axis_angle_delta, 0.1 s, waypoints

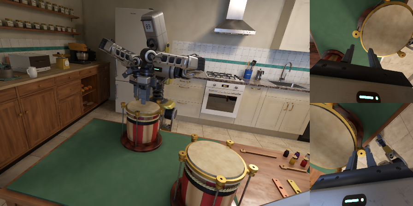R 382 17 245, 0 0 -100, -37 -93 0, 25. L 540 147 297, 1 0 -100, -100 -8 -1, 41. Base. Camera 1212 463 572, -87 -34 -36, -40 91 8

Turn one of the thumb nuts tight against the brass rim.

right position: 0.0 0.0 0.0; rotation: 0.00 -0.01 -1.00 3.3; gripper: 0.0
left position: -1.3 1.2 0.5; rotation: -0.01 0.01 1.00 17.2
base: 0.0 0.0 0.0
